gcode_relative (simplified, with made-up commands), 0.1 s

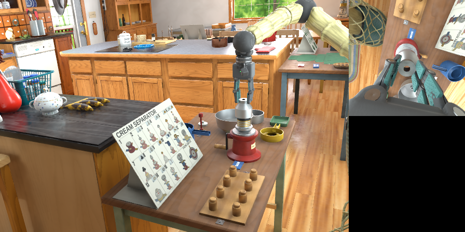R 589 -51 268, 0 0 -100, 100 4 0, 38. Base. Camera 206 1205 668, 47 -82 -34, -88 -48 -7

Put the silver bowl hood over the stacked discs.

G91 G1 X0.0 Y0.0 Z0.0 A0.0 B0.0 C0.0 S28.4
